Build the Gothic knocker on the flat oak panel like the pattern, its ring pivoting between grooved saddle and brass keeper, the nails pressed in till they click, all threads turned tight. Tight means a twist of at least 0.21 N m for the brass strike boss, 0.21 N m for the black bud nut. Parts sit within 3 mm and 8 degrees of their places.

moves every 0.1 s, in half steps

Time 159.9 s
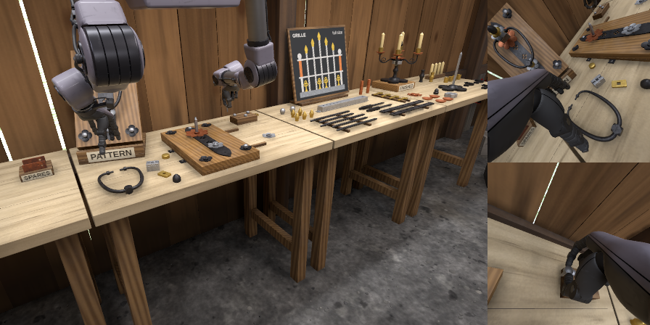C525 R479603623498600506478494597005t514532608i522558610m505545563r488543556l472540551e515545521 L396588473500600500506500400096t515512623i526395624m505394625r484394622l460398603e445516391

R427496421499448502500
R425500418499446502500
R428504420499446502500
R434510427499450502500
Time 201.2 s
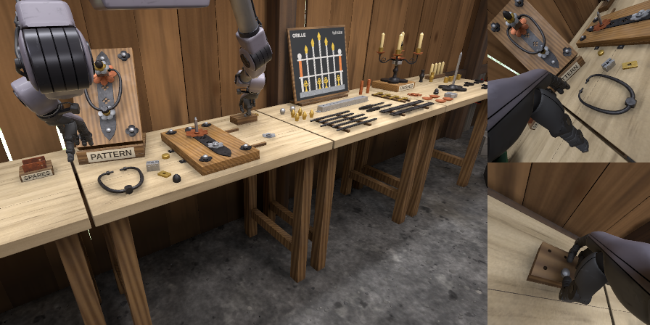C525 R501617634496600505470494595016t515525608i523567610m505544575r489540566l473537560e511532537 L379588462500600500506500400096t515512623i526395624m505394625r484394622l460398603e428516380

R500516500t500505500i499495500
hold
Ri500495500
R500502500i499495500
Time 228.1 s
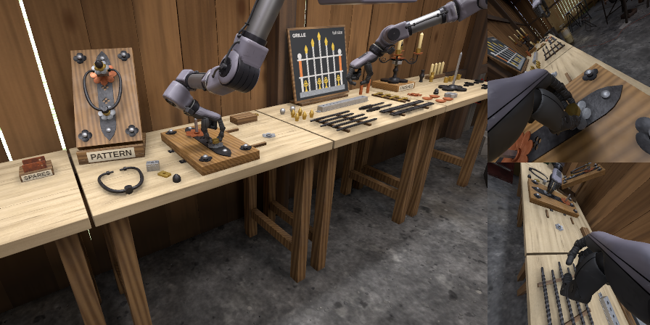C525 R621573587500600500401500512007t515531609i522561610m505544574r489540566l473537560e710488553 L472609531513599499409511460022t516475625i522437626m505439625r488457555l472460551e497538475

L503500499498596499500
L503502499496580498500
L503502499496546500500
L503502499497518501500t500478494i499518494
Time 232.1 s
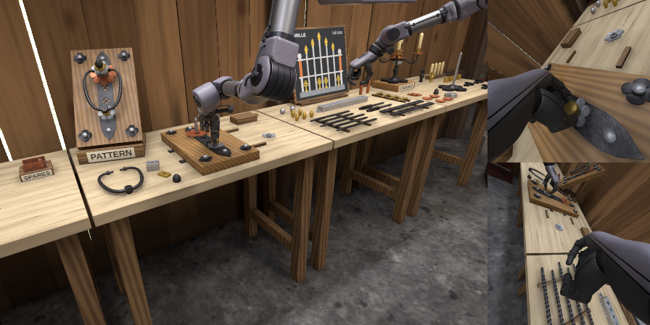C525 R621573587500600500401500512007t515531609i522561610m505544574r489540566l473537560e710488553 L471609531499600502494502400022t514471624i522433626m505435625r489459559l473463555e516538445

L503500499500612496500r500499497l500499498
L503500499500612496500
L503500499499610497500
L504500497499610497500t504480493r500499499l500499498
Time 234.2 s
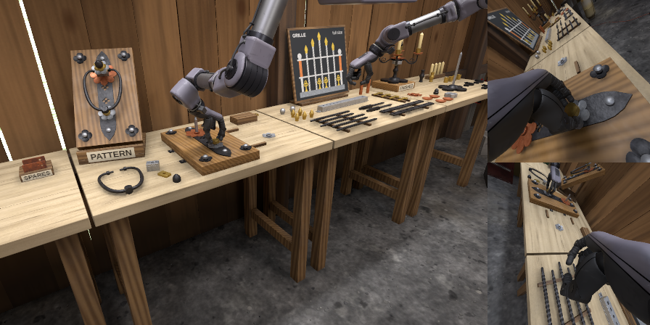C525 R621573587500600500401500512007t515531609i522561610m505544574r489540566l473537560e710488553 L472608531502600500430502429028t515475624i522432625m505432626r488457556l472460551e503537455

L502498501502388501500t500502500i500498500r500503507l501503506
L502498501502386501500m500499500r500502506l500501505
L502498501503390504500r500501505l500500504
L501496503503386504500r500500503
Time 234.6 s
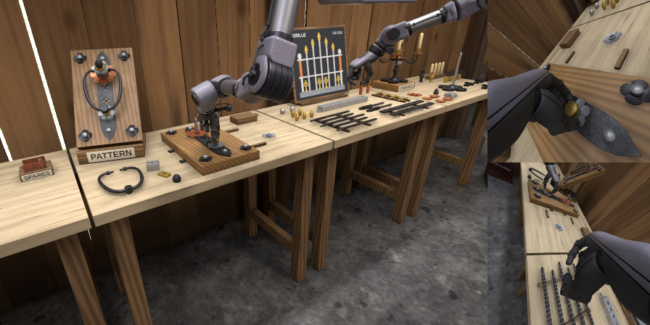C525 R621573587500600500401500512007t515531609i522561610m505544574r489540566l473537560e710488553 L472609530501600501503501400035t515478624i523428625m505428625r489460563l473462557e520538445

L503496504503386504500
L501496503500388504500
L501498503500388504500
L500500504500390504500r500500501
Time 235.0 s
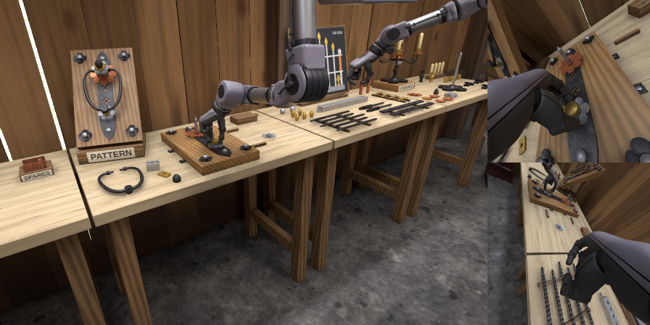C525 R621573587500600500401500512007t515531609i522561610m505544574r489540566l473537560e710488553 L472609530500600500581500442035t515478624i523428625m505428625r489460565l473462559e543543455

L500500504500390504500t500498500i500501500m500501500
L498500504500408504500t500495500i500504500m500504500
L498500504500426504500t500495500i500504500m500504500
L499498502500458504500t500495500i500504500m500504500
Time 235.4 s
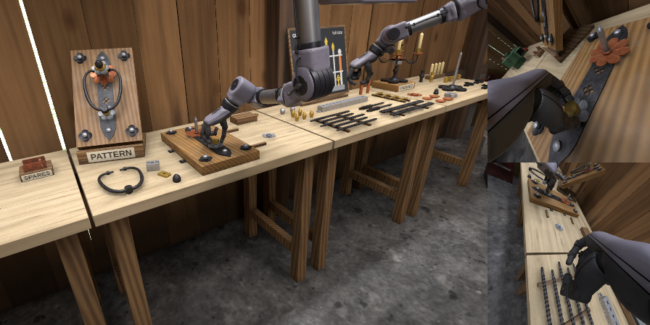C525 R621573587500600500401500512007t515531609i522561610m505544574r489540566l473537560e710488553 L472610531499600499600501505028t515474624i522431625m505431625r489460566l473462559e549545471

L499498502501488503500t500496500i500505500m500504500
L499500497500524500500t500501500i500502500m500504500
L498500499500554500500i500499500m500505500
L501500498500584500500t500493498i500503499m500501499r500500499
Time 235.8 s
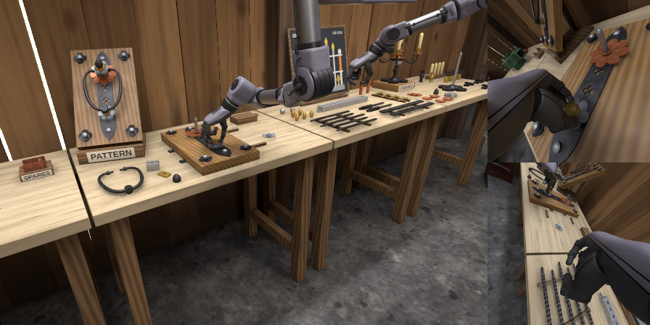C525 R621573587500600500401500512007t515531609i522561610m505544574r489540566l473537560e710488553 L472609531498600499600502492026t515475625i522432626m505435625r489460566l473462559e549545468

L501500498501600498500t501485496i499507498m500504498r500500497l500500498
L501498498503610499500t501482495i499509498m500506497
L498498499503610499500t501482495i499511497m500508497r500500497l500500497
L500498500503610499500t501481494i499512497m500509496r500500497
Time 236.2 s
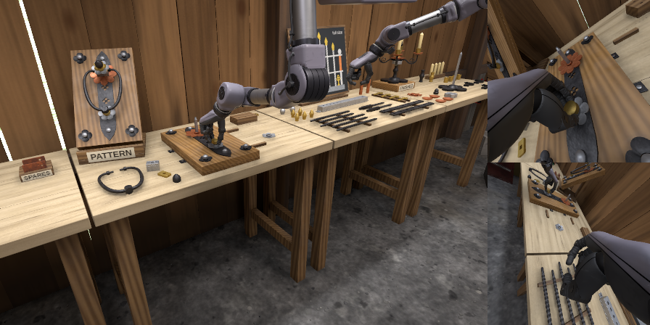C525 R621573587500600500401500512007t515531609i522561610m505544574r489540566l473537560e710488553 L472610531498600501567502426023t515471624i522433625m505435625r489460563l473462557e539542452

L500498500501612498500t501480494m500510496r500500497l500500498
L500498500501610498500t502480494r500500497l500500498
L500498500502612496500r500500497l500500498
L500498500502610496500
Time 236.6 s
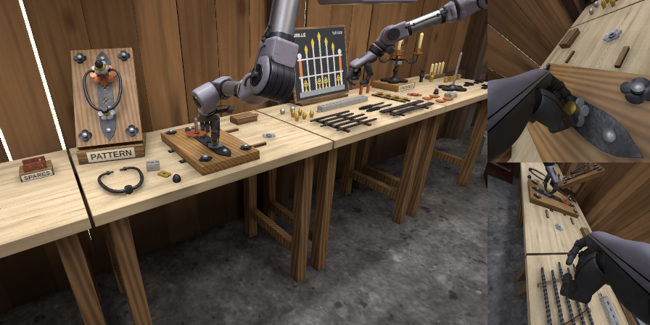C525 R621573587500600500401500512007t515531609i522561610m505544574r489540566l473537560e710488553 L472610531499600502492502400022t515471624i522433625m505435625r489460560l473462555e516538446

L500498500500612496500r500499497l500499498
L502498501500612496500
L500498500499614497500
L501498498501610498500t503480494r500499499l500499498
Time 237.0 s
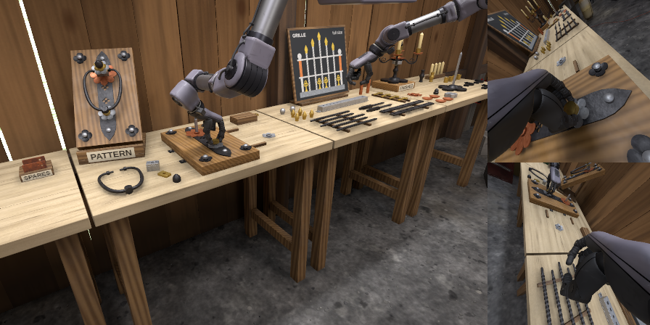C525 R621573587500600500401500512007t515531609i522561610m505544574r489540566l473537560e710488553 L471610531502600501421502438022t514471624i522433625m505435625r488459557l473461553e502538462

L501498498499606497500
L501498498499592497500
L503498499498572499500r500498499l500499499
L504498497498542499500
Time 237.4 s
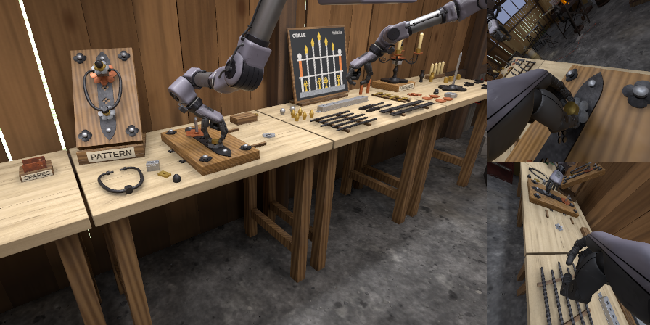C525 R621573587500600500401500512007t515531609i522561610m505544574r489540566l473537560e710488553 L471610531503600501400503500022t515472624i522434625m505435625r488458556l472460551e501539483

hold
L502498496
hold
Lt502484496i499508498m500506498
L502496496t501494499i500503499m500502499
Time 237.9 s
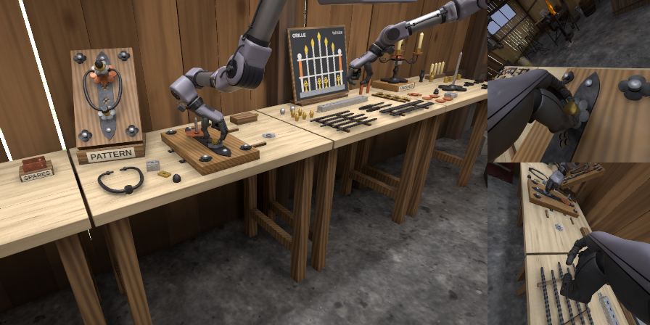C525 R621573587500600500401500512007t515531609i522561610m505544574r489540566l473537560e710488553 L472610531504600500400504507023t515473625i522434625m505435625r488457555l472459550e502539486

L502494496499494502500t500501500i500499500m500499500
L501494498499472502500
L499494497500444500500i500498500m500499500
L499496497500418500500t500500499m500499500
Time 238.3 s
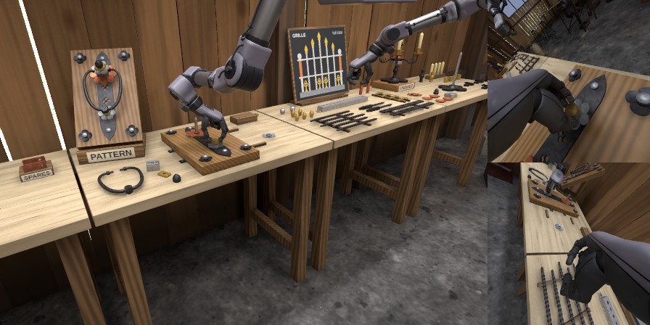C525 R621573587500600500401500512007t515531609i522561610m505544574r489540566l473537560e710488553 L472608531503600500402503480027t514475625i522433625m505433625r488457555l472459550e501539479

L499500497499398502500t500502500i500497500m500497500
L501500498500390500500t500505500i500496500m500495500r500501503l500501502
L501500498502388501500t500504500m500494500r500501505l501502505
L502500501502388501500t501502500m500497500r500501505l501502506
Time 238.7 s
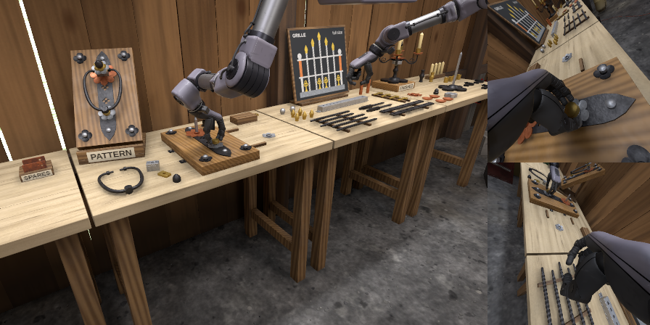C525 R621573587500600500401500512007t515531609i522561610m505544574r489540566l473537560e710488553 L471609530502600500446501416035t514479624i523429625m505428625r488458559l473461554e503537456

L502500501502388501500r500501505l501502506
L504498502504388502500r500501505l500501504
L502498501503386504500r500501504
L502498501503388504500r500501503l500500501
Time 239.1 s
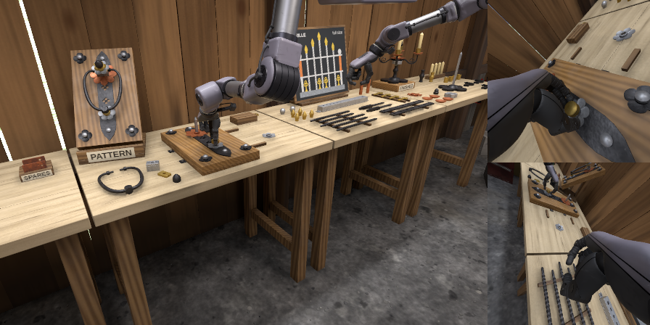C525 R621573587500600500401500512007t515531609i522561610m505544574r489540566l473537560e710488553 L472609530501600501525501403035t515479624i523428625m505428625r489459564l473462559e521539445

L501496503501390503500r500501502l500500501
L501498503500390504500
L502498505500390504500
L502500505500388504500
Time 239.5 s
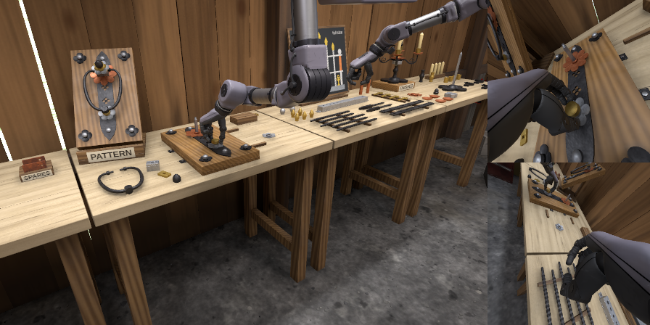C525 R621573587500600500401500512007t515531609i522561610m505544574r489540566l473537560e710488553 L472609531499600500587501451035t515479624i523428625m505428625r489460566l473462559e543543455

L498502504500390504500t500498500i500502500m500501500
L498502504500408504500t500495500i500505500m500505500
L499502502500428504500t500495500
L500500500499460502500t500495500i500505500m500505500
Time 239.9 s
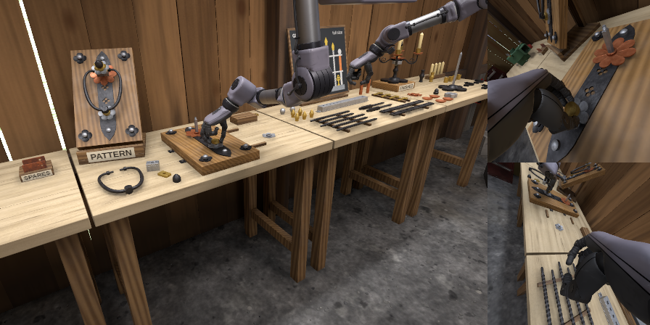C525 R621573587500600500401500512007t515531609i522561610m505544574r489540566l473537560e710488553 L472610531498600499600502509027t515475625i522433625m505432625r489460566l473462559e549545471

L500500500500490500500t500498500i500505500m500505500
L500500500500524500500t500501500i500501500m500505500
L500500500500554500500m500502500
L501500498500582500500t500490498i500505499m500502499r500500499l500500499
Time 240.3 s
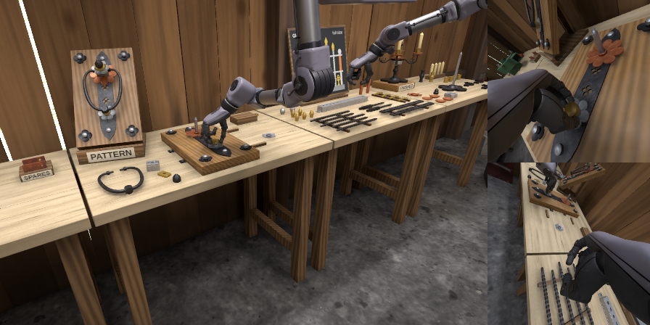C525 R621573587500600500401500512007t515531609i522561610m505544574r489540566l473537560e710488553 L472610531498600499599502485026t515475625i522433626m505435626r489460566l473462559e548545468

L501500498501600498500t501483495i499509497m500506497r500500497l500500497
L501500498503610499500t501482495i499510497m500507497
L500500500503608499500t501483495i499511497m500508497r500500497
L500498500503610499500t501481494i499512496m500509496r500500497l500500498
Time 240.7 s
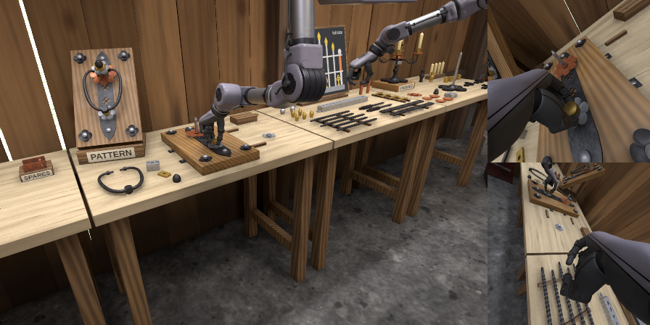C525 R621573587500600500401500512007t515531609i522561610m505544574r489540566l473537560e710488553 L472610531498600501559502419022t515472624i522434625m505435625r489460563l473463557e539542452

L500498500501610498500t502480494i499513496l500500498
L500498500501612498500r500500497l500500498
L501498498502610496500r500499497l500500498
L501498498500612496500
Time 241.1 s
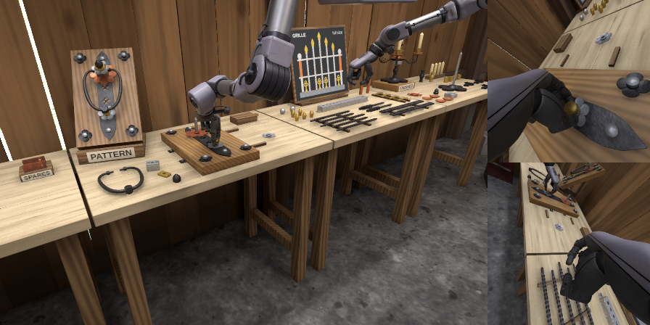C525 R621573587500600500401500512007t515531609i522561610m505544574r489540566l473537560e710488553 L472610531500600502481502402022t515472624i522434625m505435625r488459559l473462554e516538446

L501498498500610496500r500499497l500499498
L501498498500610496500
L501498498500612496500
L501498498499610497500r500499499l500499499
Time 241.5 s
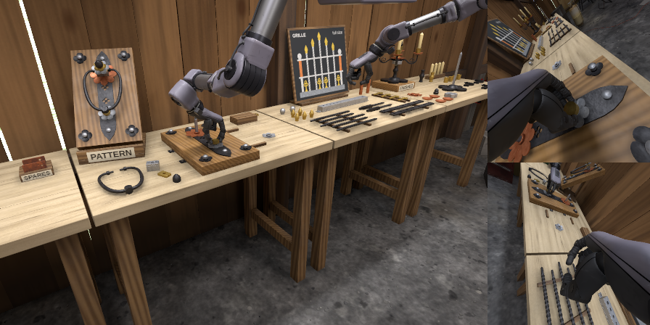C525 R621573587500600500401500512007t515531609i522561610m505544574r489540566l473537560e710488553 L472610531502600501421503438022t514472624i522434625m505435625r488459557l473462552e502538462

L501498498499606497500
L501498498499594497500t503483495i499511497m500508497r500499499l500499499
L501498498498572499500t503485496i499510498m500507498l500499499
L501498498498540499500t503483495i499511497m500508497
